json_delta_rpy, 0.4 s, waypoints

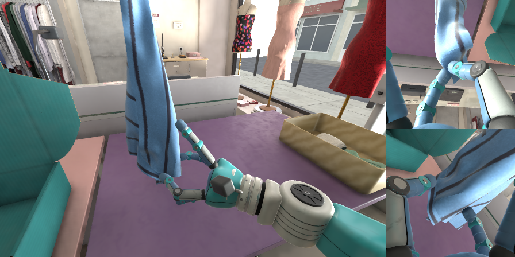R 420 -36 983, 60 80 4, 80 -60 -1, 49, tips 0 -32 123, 96 0 109, 0 31 123, -94 0 110. L 487 7 1314, 21 4 -98, -85 51 -16, 0, tips 0 5 121, 92 0 112, 0 -7 122, -92 0 112. Base. Head -12 28. Camera 165 -19 1203, 86 -18 -47, -21 -98 0

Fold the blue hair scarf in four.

{"right": {"position": {"x": 1.2, "y": 1.9, "z": 0.6}, "thumb": {"thumb_x": 0.0, "thumb_y": -0.1, "thumb_z": 0.0}, "index": {"index_x": 0.6, "index_y": 0.0, "index_z": 0.1}, "middle": {"middle_x": 0.0, "middle_y": 0.1, "middle_z": -0.1}, "ring": {"ring_x": -2.5, "ring_y": 0.0, "ring_z": -2.5}}, "left": {"position": {"x": -0.2, "y": 0.0, "z": 0.1}, "thumb": {"thumb_x": 0.0, "thumb_y": -6.8, "thumb_z": -4.6}, "index": {"index_x": -0.1, "index_y": 0.0, "index_z": 0.1}, "middle": {"middle_x": 0.0, "middle_y": 9.8, "middle_z": -5.5}, "ring": {"ring_x": 0.9, "ring_y": 0.0, "ring_z": -0.2}}, "head": {"pan": 0.1, "tilt": 0.0}}
